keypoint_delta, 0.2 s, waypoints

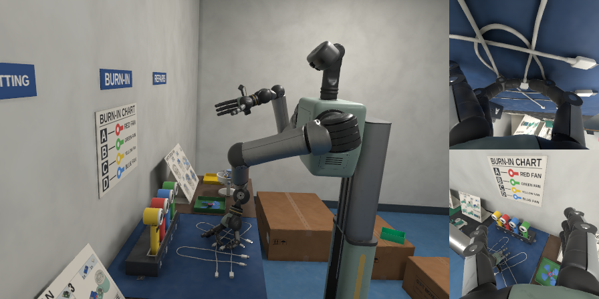R 14 165 1523, -83 33 -45, -48 1 88, 126, tips 0 -75 145, 23 74 147, 0 74 147, -23 74 147. L 29 720 1226, -30 89 -33, 85 9 -52, 11, tips 0 16 129, 23 -102 130, 0 -13 130, -23 -102 130. Base. Camera 724, 1 23 97, 100 -5 0

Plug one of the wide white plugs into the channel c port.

R499500501 L500501500490498506509500495t500497498i500503502m500505497r500503502 B500500500
